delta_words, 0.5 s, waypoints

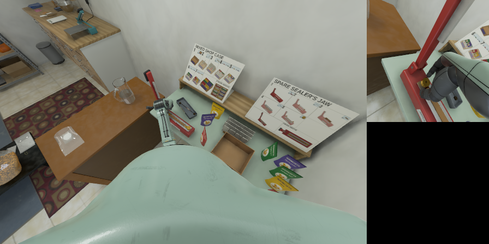R -134 808 588, 1 100 0, 16 0 99, 26, tips 19 25 149, 19 88 150, 8 52 89, -13 49 79. Camera 1644, 0 86 51, 100 0 0

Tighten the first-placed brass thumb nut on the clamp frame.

R right 1 down 1 away 1 ccw 11 tipleft 1 open 1t500500500i500500500m500500500r500500500
